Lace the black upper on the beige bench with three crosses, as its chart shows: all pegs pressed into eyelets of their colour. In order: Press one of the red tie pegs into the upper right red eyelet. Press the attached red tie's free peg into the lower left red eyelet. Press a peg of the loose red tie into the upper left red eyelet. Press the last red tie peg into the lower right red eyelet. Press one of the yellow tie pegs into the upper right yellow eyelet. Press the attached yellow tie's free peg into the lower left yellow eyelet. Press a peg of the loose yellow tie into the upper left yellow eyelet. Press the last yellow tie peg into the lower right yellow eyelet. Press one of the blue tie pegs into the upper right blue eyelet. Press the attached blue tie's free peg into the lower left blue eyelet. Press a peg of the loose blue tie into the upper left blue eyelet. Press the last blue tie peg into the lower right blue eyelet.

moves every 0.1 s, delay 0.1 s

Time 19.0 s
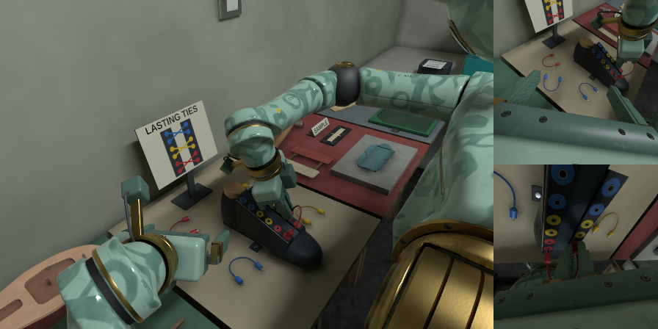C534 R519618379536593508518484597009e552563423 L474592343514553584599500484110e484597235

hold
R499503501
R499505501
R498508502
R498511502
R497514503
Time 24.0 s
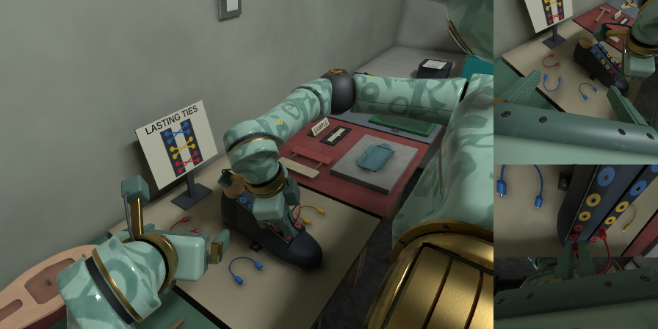C534 R518617367533594511518483597010e546565416 L474592343514553584599500484110e484597235

hold
R500502500504501500500
R499504500507502499500
R499505500
R499505501
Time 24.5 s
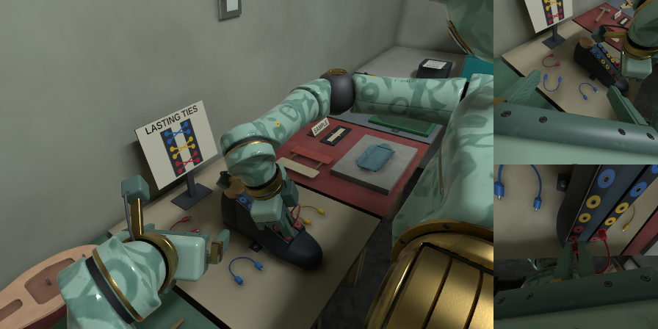C534 R517618367536593513519479596010e545564414 L474592343514553584599500484110e484597235

R499506502
R499508502
R498510502
R497513503
R497516504
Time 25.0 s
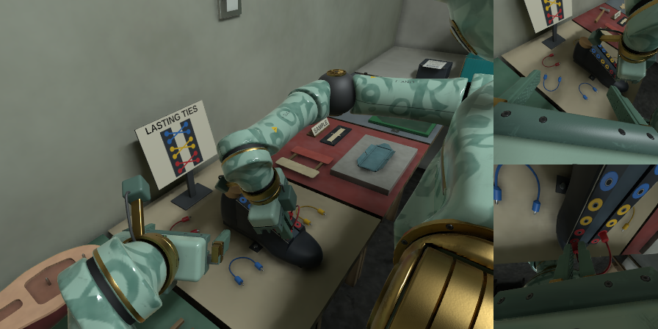C534 R517619367537592514520477595010e545564413 L475591342514553584599500484110e484596235

R497517504
R497517504
R497514503
R498510503
R499507502
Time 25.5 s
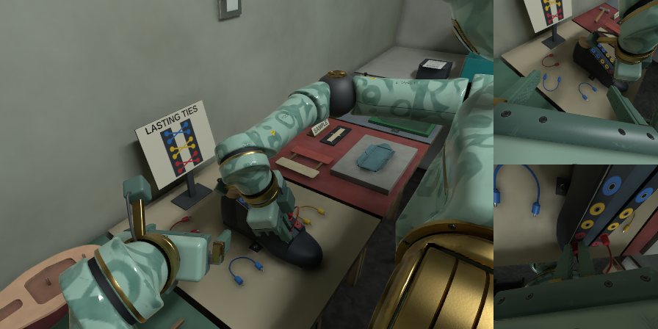C534 R516620367538592514520477595009e544565412 L475591342514553584599500484110e484597235

R500503501
R501499500
hold
hold
hold
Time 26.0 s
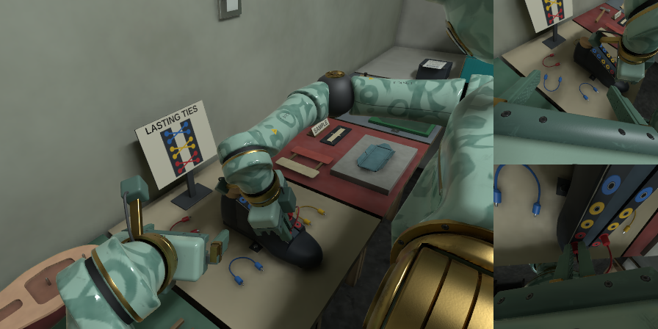C534 R517620367536592514520478596009e545565413 L474592343514553584599500484110e484597235

hold
R500499500 L500502504499503501460
R500500500500500500510 L500505508497506503460
L499509515493512507460e477487518
R500499500 L499514521490517510461e470489532
R497495500 L497518528487521513500e466494549
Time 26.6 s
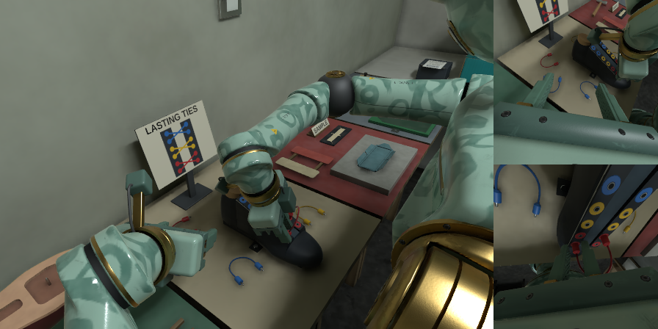C534 R516621367536592514520478596019e545565413 L474593345517556581597502478070e479594239

R494488499 L497521533485525516500e466494561
R490478498 L496521536483527517500
R489470499499499502500 L496521535483527517500
R494463505497497506500e505479508 L495521534484527517500
R503459513495496510540e515482524 L494521534484527517500
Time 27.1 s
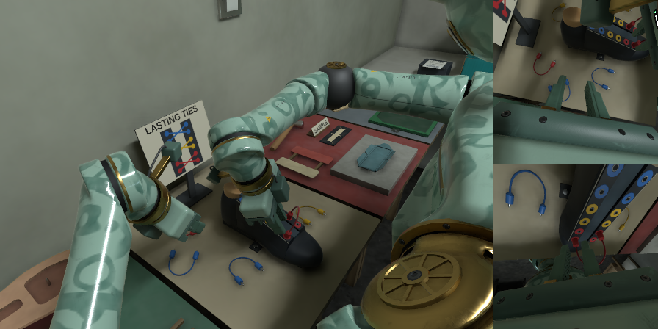C534 R513614367536592514520478596019e544558411 L472603361528580553577514438032e463588269

R510454520493495513540e524481535 L494521535483527517500
R514451523492493515540e530480538 L493521535484526517500
R517451528492491517540e537483541 L493523532486526517500
R520457533494490518540 L493526527487524516500
R524468540495489518512 L495531519491520514500
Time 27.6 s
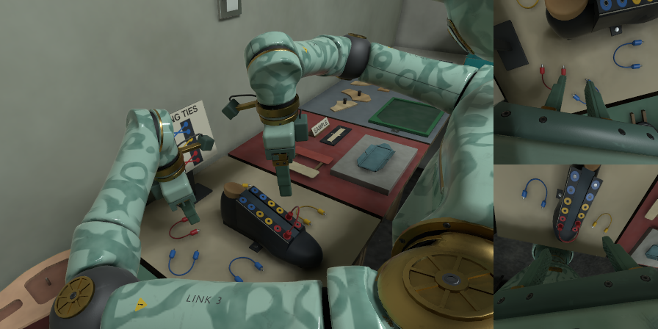C534 R517589377511599505512494599098e557549428 L468616380517598512530507405032e460574302

R527478545497487518500 L497533511495515511500
R529488548499486518500 L498528504498510508500
R530495549499486519500 L500519501500506505500
R529500549498487523500 L501509500
R528501547496488527500
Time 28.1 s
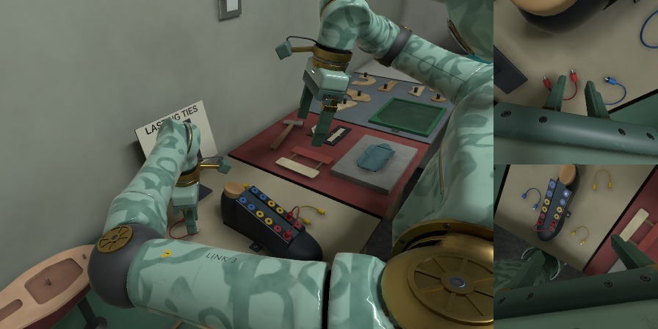C534 R530578400476597498490500599110e590552449 L466630385500600500505500400032e464574313

R524501541494490529500 L501500500500500500500
R521502535493492529500
R514508527492493528500
R507514519492493525500 L500499499
R499521511493494519500
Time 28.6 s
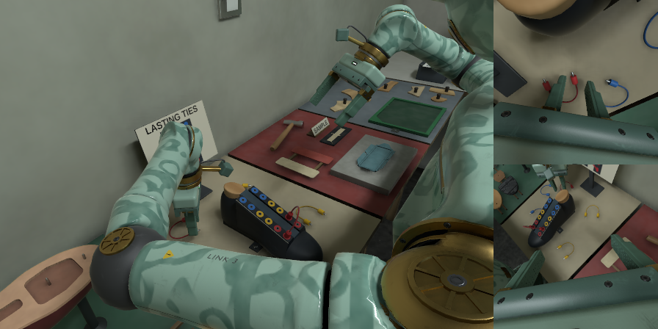C534 R542580420434573481472500596110e643567447 L466631386500600500505500400032e464575313

R494526505495496514500
R492524500496497509500
R494517499497498505500
R497508499
hold
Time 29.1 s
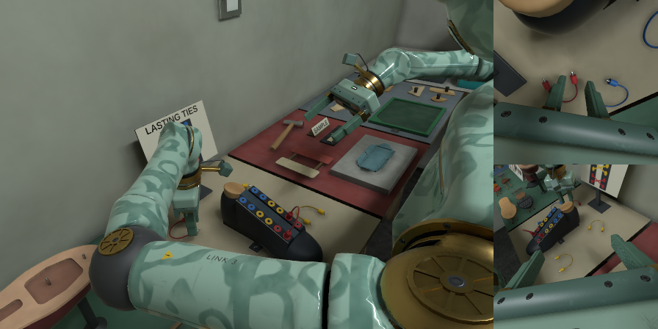C534 R540591423421554470464501593110e656563440 L466631385500600500505500400032e464575313

hold
hold
L500503501500499500494
L499506501500497500500
L499509502500496500500
L499511502500496500500
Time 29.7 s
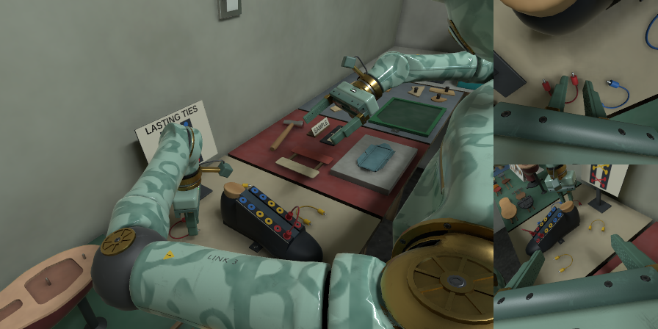C534 R540592422421554469464501593110e655564440 L466632386500600500507500400026e465576313

L499510501
L499508500
hold
L501502500500500500474
hold
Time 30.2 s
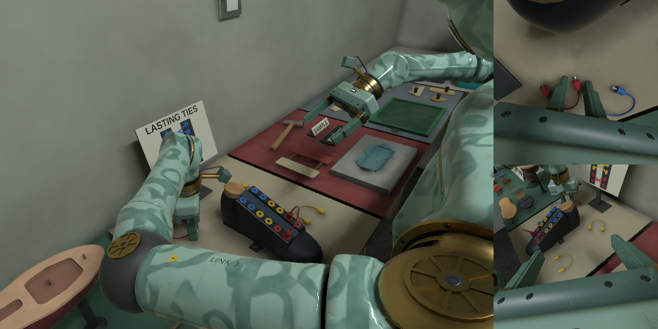C534 R540592422421554469464501593110e655564440 L465637386500600500510500401026e466578314

hold
hold
L500499500
L500494500500499500500
L500485500500498500500
